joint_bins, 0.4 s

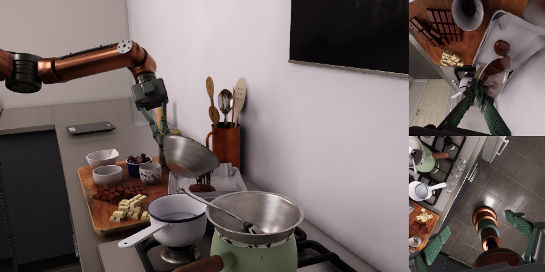R joints 99 35 -71 80 -77 97 -114, 510 25 1312, 0 0 -100, 0 -100 0, 138. L joints 3 64 14 85 97 -75 108, 528 602 1088, 50 -48 -72, 82 54 21, 5. Torso joints 591. Camera 1047 -319 1388, -38 89 -27, 92 39 -2

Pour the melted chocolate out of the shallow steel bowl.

128 128 128 128 128 128 128 255 134 125 130 115 137 125 137 0 128
